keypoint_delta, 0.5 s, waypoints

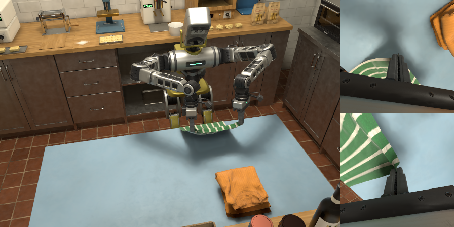R 84 936 1068, 5 97 -24, -8 -23 -97, 3. L 328 935 1113, 4 97 -24, -56 -17 -81, 2. Base. Camera 1932, -2 62 79, 100 2 0

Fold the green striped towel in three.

R500500500500501504499499495 L500499498498501500503502507 B573500500
